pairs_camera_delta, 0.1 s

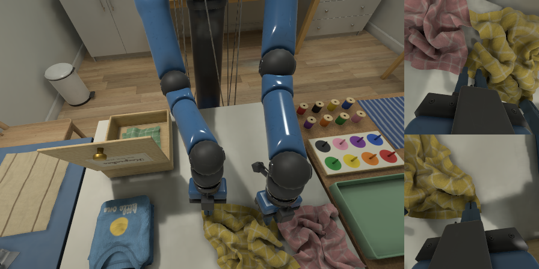R 18 219 550, 3 76 65, -100 1 5, 2. L 194 235 526, 8 73 68, -97 20 -10, 19. Base. Camera 609, -4 -58 -81

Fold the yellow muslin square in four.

R: position x=+0 y=+0 z=+0 grip=+4 | L: position x=+1 y=+1 z=+4 rotation rx=+0.3 ry=+2.0 rz=+2.5 | base forward=+0 left=+0 turn_left=+0.0
